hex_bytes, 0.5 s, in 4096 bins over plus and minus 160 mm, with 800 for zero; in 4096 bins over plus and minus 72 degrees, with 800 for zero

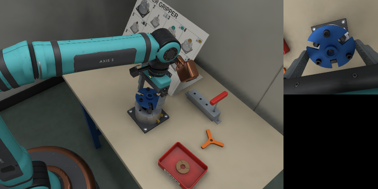R 31 715 551, -17 98 -12, -58 0 81, 103. Camera 840, 0 79 62, 100 0 0

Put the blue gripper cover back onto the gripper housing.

8157FC83E7FA7E57FF278
